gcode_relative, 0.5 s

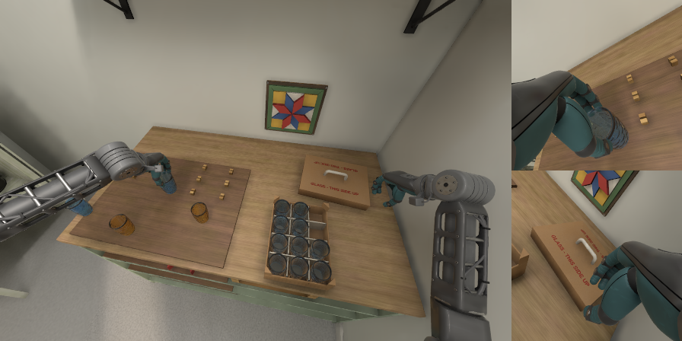R 665 -299 1035, 0 0 -100, 92 40 0, 34, tips 15 22 124, 23 71 125, 6 71 125, -10 41 67. L 565 435 1036, -1 1 -100, -95 -31 0, 46, tips 16 -15 124, 24 -76 125, 7 -77 125, -11 -44 55. Base. Camera 235 19 1573, 63 16 -76, 24 -97 0

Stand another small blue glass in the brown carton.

T1 G91 G1 X0.0 Y0.0 Z0.0 A0.0 B0.0 C0.0 S34.1
T2 G91 G1 X12.1 Y-118.7 Z2.6 A-0.3 B-0.4 C0.1 S32.0
